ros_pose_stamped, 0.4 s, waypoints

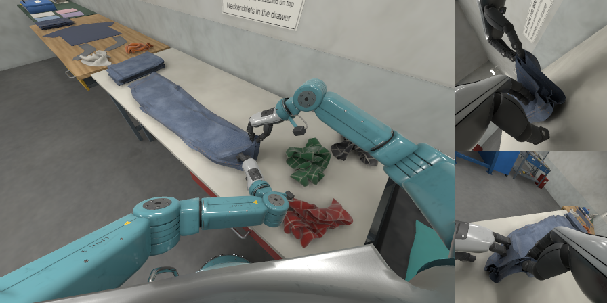R 498 -169 967, 0 0 -100, 50 87 0, 0, tips 17 45 122, 19 58 126, 4 53 123. L 443 -122 861, 53 11 -84, -82 -17 -54, 62, tips 15 -10 125, 21 -86 126, 4 -87 125. Base. Head -8 52. Camera 132 -10 1389, 61 -9 -79, -14 -99 0
right_pose: {position: {x: 0.4976, y: -0.1691, z: 0.9667}, orientation: {x: -0.258, y: -0.966, z: 0.000, w: 0.001}}
right_gripper: {position: 0.0000}
right_thumb: {thumb_x: 0.0167, thumb_y: 0.0446, thumb_z: 0.1224}
right_index: {index_x: 0.0193, index_y: 0.0579, index_z: 0.1260}
right_middle: {middle_x: 0.0039, middle_y: 0.0527, middle_z: 0.1234}
left_pose: {position: {x: 0.4427, y: -0.1225, z: 0.8608}, orientation: {x: -0.745, y: 0.604, z: -0.178, w: 0.221}}
left_gripper: {position: 0.0617}
left_thumb: {thumb_x: 0.0154, thumb_y: -0.0100, thumb_z: 0.1248}
left_index: {index_x: 0.0210, index_y: -0.0859, index_z: 0.1259}
left_middle: {middle_x: 0.0038, middle_y: -0.0875, middle_z: 0.1254}
base: {forward: 0.0000, left: 0.0000, turn_left: 0.000}
head: {pan: -0.139, tilt: 0.908}

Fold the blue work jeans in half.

right_pose: {position: {x: 0.4971, y: -0.1694, z: 0.9673}, orientation: {x: -0.265, y: -0.964, z: 0.001, w: 0.002}}
right_thumb: {thumb_x: 0.0189, thumb_y: 0.0661, thumb_z: 0.1111}
right_index: {index_x: 0.0196, index_y: 0.0359, index_z: 0.1162}
right_middle: {middle_x: 0.0044, middle_y: 0.0472, middle_z: 0.1203}
left_pose: {position: {x: 0.4505, y: -0.1210, z: 0.8589}, orientation: {x: -0.744, y: 0.605, z: -0.179, w: 0.221}}
left_gripper: {position: 0.0546}
left_thumb: {thumb_x: 0.0154, thumb_y: -0.0121, thumb_z: 0.1241}
left_index: {index_x: 0.0210, index_y: -0.0829, index_z: 0.1255}
left_middle: {middle_x: 0.0038, middle_y: -0.0830, middle_z: 0.1254}
base: {forward: 0.0000, left: 0.0003, turn_left: 0.000}
